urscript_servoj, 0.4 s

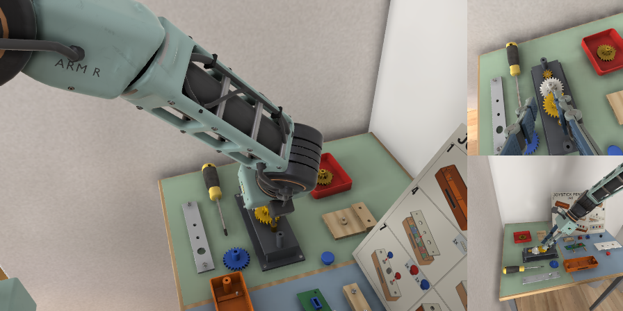R joints -3 32 9 108 47 43 65, 498 246 106, 1 58 -82, 100 -1 1, 30. Torso joints 319. Base. Camera 362 -263 652, 14 76 -64, 97 -24 -7
servoj([-0.0556, 0.5649, 0.1536, 1.8831, 0.8219, 0.7457, 1.1273])
rq_move(199)
set_torso([0.319])
set_base([0.000, 0.000, 0.0000])

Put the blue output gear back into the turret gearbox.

servoj([0.0371, 0.5097, 0.1822, 2.0710, 0.8848, 0.7020, 0.9530])
